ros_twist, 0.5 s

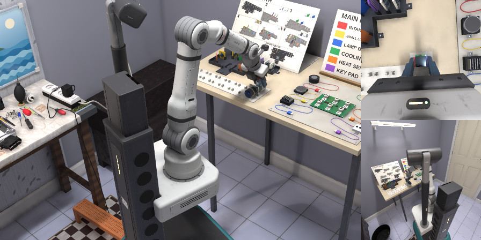R 546 112 839, 42 11 -90, 25 -97 -1, 34. Base. Camera -692 -1308 1968, 41 71 -57, 84 -54 -7

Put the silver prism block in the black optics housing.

twist: {linear: {x: 0.013, y: 0.135, z: 0.102}, angular: {x: 0.00, y: 0.00, z: 0.00}}
gripper: {position: 0.028}
cmd_vel: {linear: {x: 0.000, y: 0.000}, angular: {z: 0.000}}
